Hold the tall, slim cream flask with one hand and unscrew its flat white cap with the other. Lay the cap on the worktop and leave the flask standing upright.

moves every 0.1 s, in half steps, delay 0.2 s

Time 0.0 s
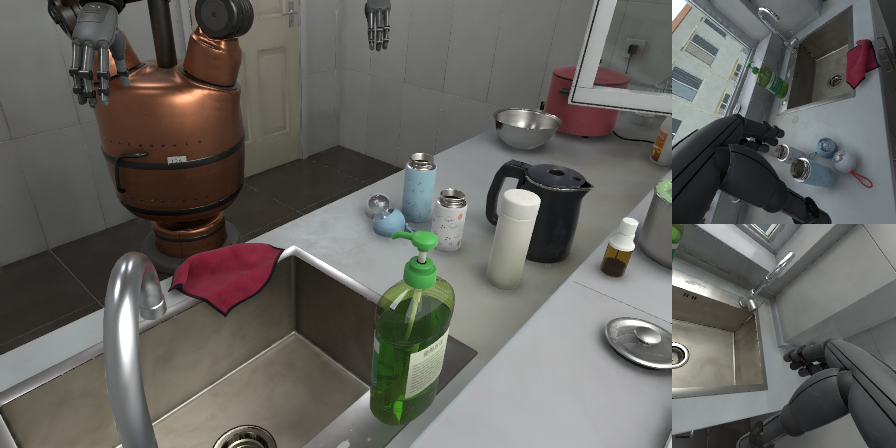C531 R420549427500600500501500400081t513490603i518589604m503590605r489590602e369488510 L521550541500600500498500600081t513510603i518411604m503411605r489410602e460464572

hold
R500504500 L500502500
R500514500e500514500 L500514500e500514500
R500526500e500530500 L500528500e498530501
R498540501e500540500 L500540500e500540500
R500548500e500542500 L500546500e504542498
R500548500e500542500 L498548501e504542498
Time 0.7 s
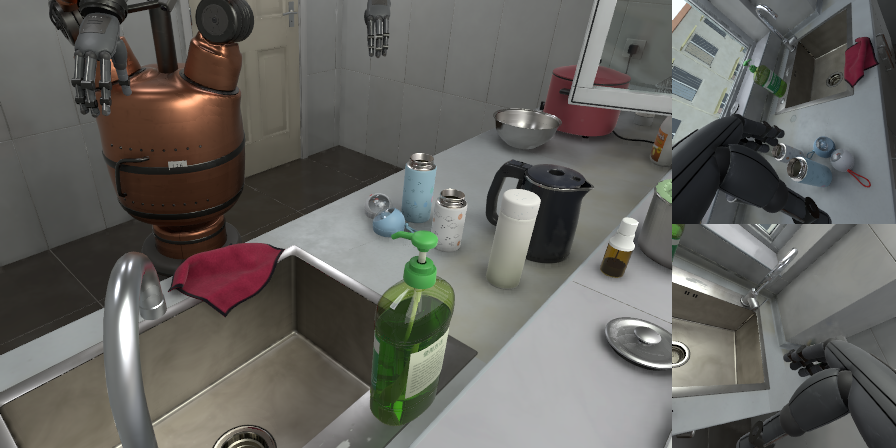C531 R420554427500600500501500400081t513490603i518589604m503590605r489590602e369492510 L521554541500600500498500600081t513510603i518411604m503411605r489410602e460468572

R500544500e500540500 L499544503e502542499
R498540501e500540500 L501540502e500540500
R499538503e500540500 L500540500e500540500
R500538500e500540500 L500538500e500540500
R500538500e500540500 L500538500e498540501
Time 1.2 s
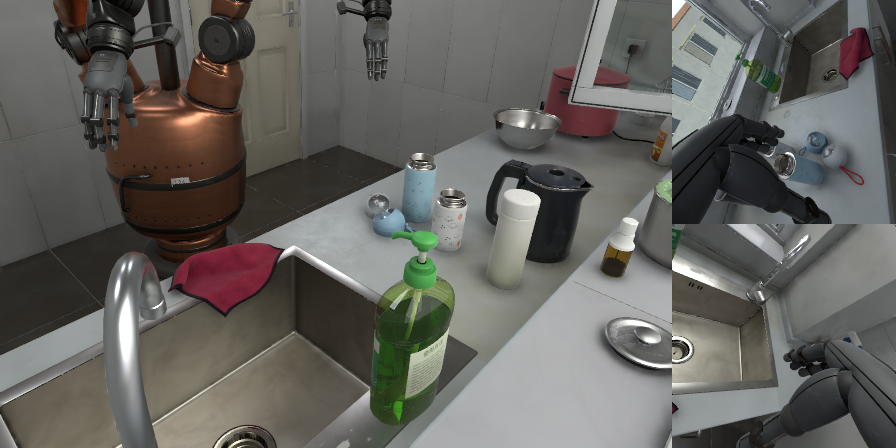C531 R419567427500600500501500400081t513490603i518589604m503590605r489590602e369503510 L521567541500600500498500600081t513510603i518411604m503411605r489410602e461479572

R500538500e500540500 L500538500e498540501
R500538500e500540500 L498538501e498540501
R500540500e500540500 L498540501e500540500
R498538501e500540500 L500538500e500540500
R498530501e498538501 L500530500e496540502
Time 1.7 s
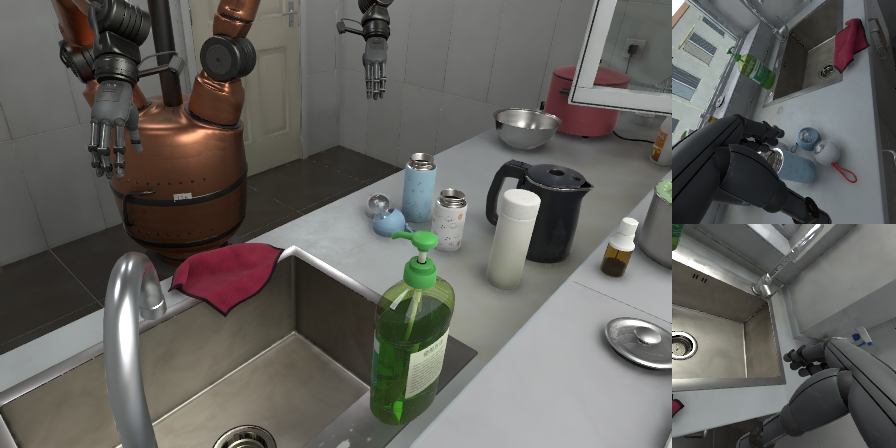C531 R420577427500600500501500400081t513490603i518589604m503590605r489590602e369514510 L521578541500600500498500600081t513510603i518411604m503411605r489410602e461490572

R500516500e498528501 L500516500e494528500
hold
hold
hold
hold
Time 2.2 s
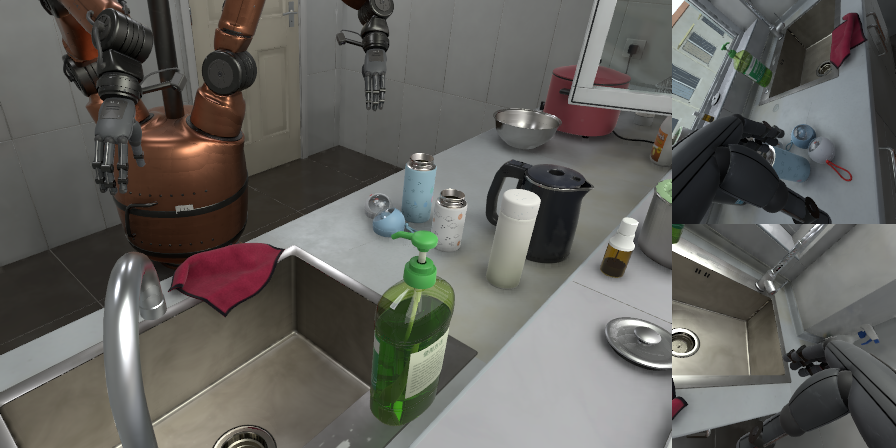C531 R419583427500600500501500400081t513490603i518589604m503590605r489590602e369522510 L521583541500600500498500600081t513510603i518411604m503411605r489410602e460498572

hold
L513504488504490500500
L529508471510480503500
L546512453512468502500
L558516440512458502500
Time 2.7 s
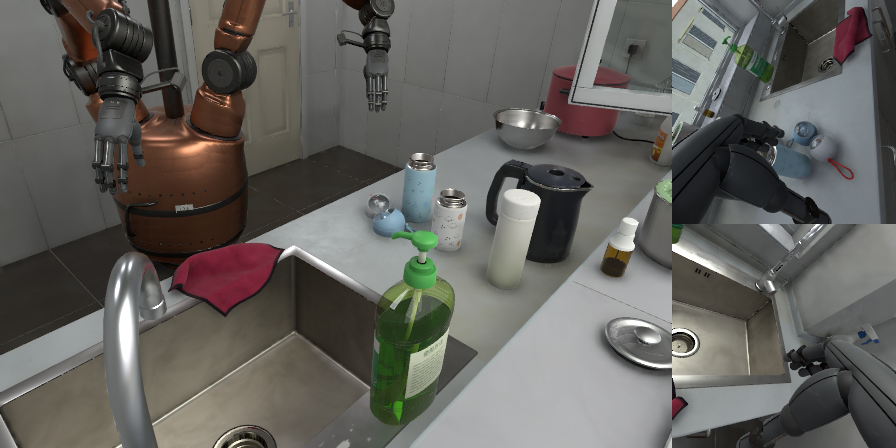C531 R419583427500600500501500400081t513490603i518589604m503590605r489590602e369522510 L523584539500600502493498600081t513510603i518411604m503411605r489410602e461498572

L562514429506452500500
L563512422501450497500
L560508419494450496500
L557506418487450495500
L552502421480452493500
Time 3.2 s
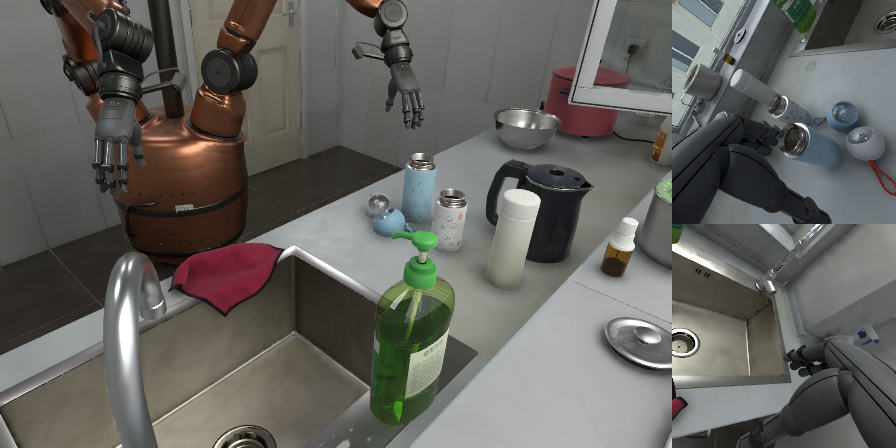C531 R420583427500600500501500400081t513490603i518589604m503590605r489590602e369522510 L539588521497600507454492588081t513510603i518411604m503411605r489410602e469502567

L546498423476454495500
L543494424472456496500
L538494428469458498500
L534492434466460496500
L533488437464462497500
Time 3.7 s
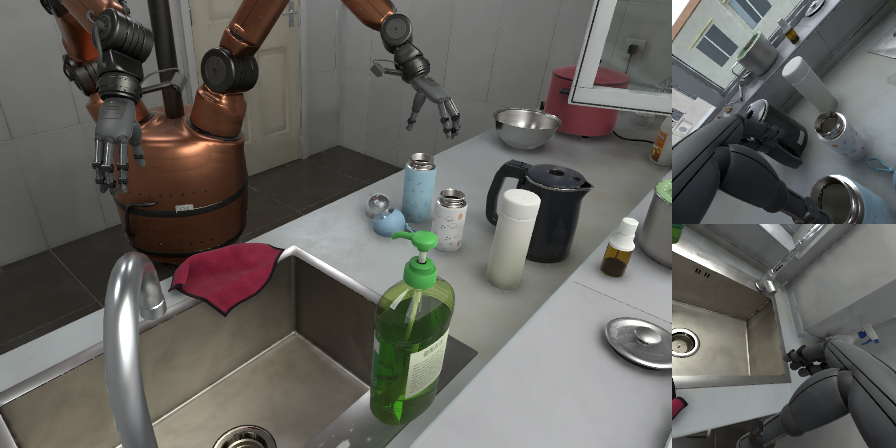C531 R420583427500600500501500400081t513490603i518589604m503590605r489590602e369522510 L553587499501599485421510560081t513510603i518411604m503411605r489410602e477507560

L530488440463464500500
L527490444461466501500
L525492449461466501500
L524492453460466501500
L521496457458470502500
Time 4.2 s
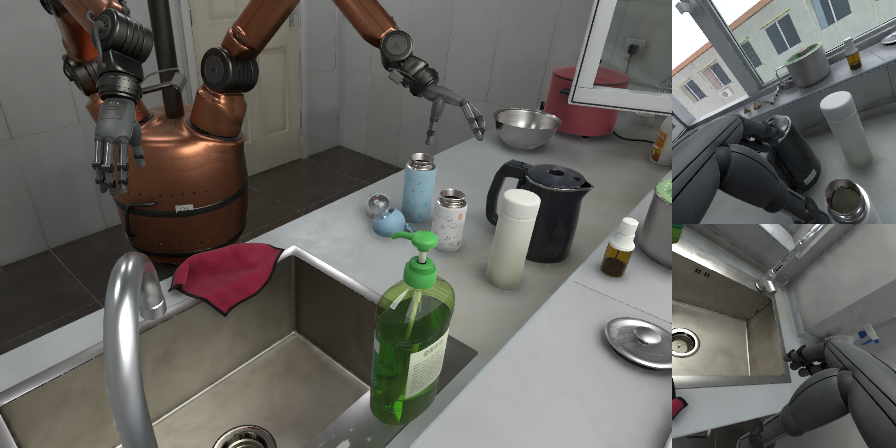C531 R420583427500600500501500400081t513490603i518589604m503590605r489590602e369522510 L561584481512588455406525523081t513510603i518411604m503410605r489410602e482512553

L523498460458470502500
L522502463458470502500
L518508465458472502500
L518512469458472502500
L517518472458472504500
